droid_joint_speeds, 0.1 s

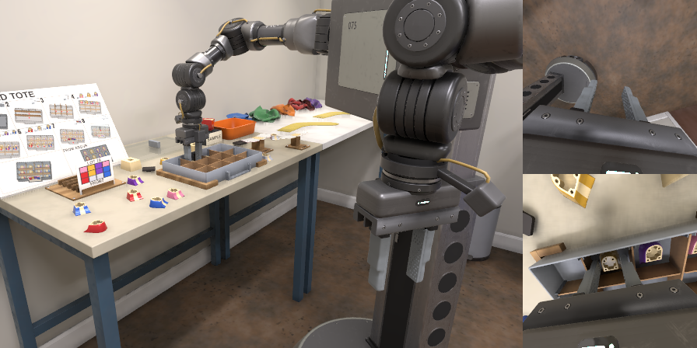R joints 93 64 -123 98 -60 -3 -2, 442 -497 25, 0 0 -100, -82 -58 0, 36. L joints 113 73 -119 133 -81 0 58, 350 434 152, 0 0 -100, 100 -1 0, 46. Torso joints 750. Base. Camera 646 765 425, -32 -89 -33, -94 33 1

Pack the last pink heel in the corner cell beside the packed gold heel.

[0.30, 0.11, 0.10, 0.18, -0.36, 0.09, 0.07, 0.67, 0.00, 0.00, 0.00, 0.00, 0.00, 0.00, 0.00, 0.58, 0.000, 0.000, 0.000, 0.00]
